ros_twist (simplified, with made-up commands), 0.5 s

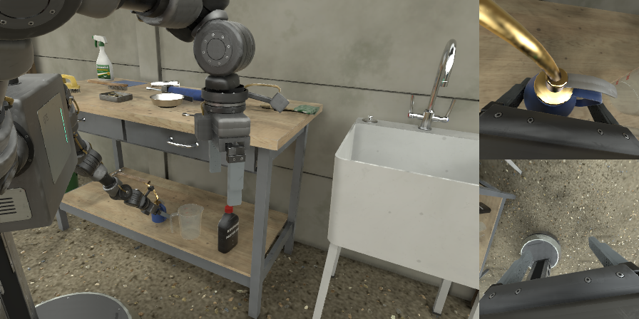R 454 -357 986, 0 0 -100, 0 -100 0, 110. L 388 647 310, 62 35 -70, 49 -87 0, 102. Camera 331 -794 1215, 30 87 -39, 95 -31 3

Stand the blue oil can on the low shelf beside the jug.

right_twist: {linear: {x: 0.000, y: 0.000, z: 0.000}, angular: {x: 0.00, y: 0.00, z: 0.00}}
right_gripper: {position: 0.110}
left_twist: {linear: {x: 0.001, y: 0.001, z: -0.015}, angular: {x: 0.00, y: 0.00, z: 0.00}}
left_gripper: {position: 0.092}
